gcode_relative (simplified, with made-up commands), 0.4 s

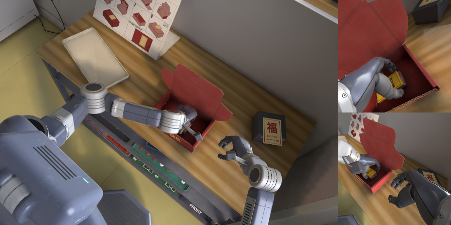R 509 -194 967, -17 40 -90, 93 38 -1, 24, tips 15 27 124, 24 67 125, 7 67 125, -10 40 66, -22 39 60. L 542 -16 867, 0 0 -100, -100 -7 0, 60, tips 15 -9 125, 23 -84 126, 7 -84 126, -10 -41 63, -22 -40 57. Base. Camera 104 -196 1889, 38 23 -89, 65 -76 8

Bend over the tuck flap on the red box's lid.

T1 G91 G1 X1.2 Y0.8 Z2.1
T2 G91 G1 X0.0 Y0.1 Z4.2 A0.0 B0.0 C0.0 S55.4
T2 M100 (thumb) -0.1 -4.4 0.0
T2 M100 (index) 0.0 4.2 0.0
T2 M100 (middle) 0.0 4.2 0.0
T2 M100 (ring) 0.1 1.0 3.3
T2 M100 (little) 0.6 0.9 3.3
